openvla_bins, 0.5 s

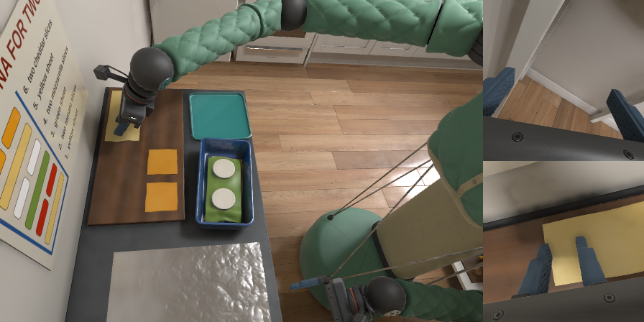R -309 -91 767, -59 49 65, -11 -84 53, 30. L 153 383 771, -94 27 19, -24 -96 18, 110. Camera 1559, 15 -54 -83

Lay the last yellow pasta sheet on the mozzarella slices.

125 136 139 128 128 128 69 128 128 128 128 128 128 255
